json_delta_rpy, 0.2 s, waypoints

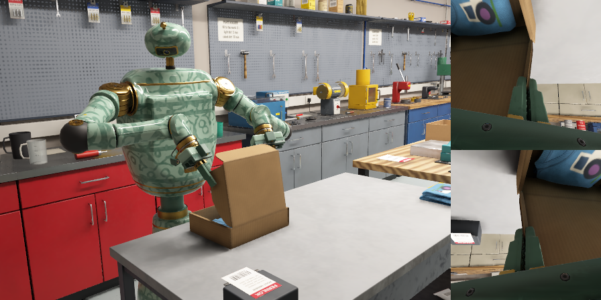R 455 -134 200, 59 21 -78, -41 91 -6, 2. L 454 145 201, 59 -20 -78, 40 92 6, 2. Base. Camera 1384 -855 525, -75 63 -19, 65 76 -4

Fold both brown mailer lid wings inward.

{"right": {"position": {"x": -5.3, "y": 4.6, "z": -2.5}, "rotation": {"roll": 0.9, "pitch": -0.6, "yaw": -6.0}, "grip": 0.00}, "left": {"position": {"x": -4.8, "y": -5.0, "z": -4.1}, "rotation": {"roll": -1.0, "pitch": -1.0, "yaw": 6.1}, "grip": 0.00}, "base": {"forward": 0.0, "left": -0.1, "turn_left": 0.0}}
